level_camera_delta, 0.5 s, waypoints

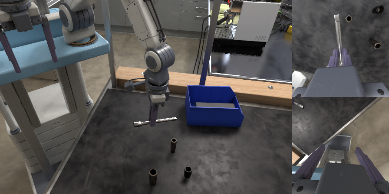R -283 301 504, 0 100 0, -84 0 -55, 80. L 17 555 540, -7 100 0, 22 2 -97, 10. Camera 705, 0 64 77, 100 1 0

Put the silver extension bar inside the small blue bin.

R500500500 L665499630502520500490
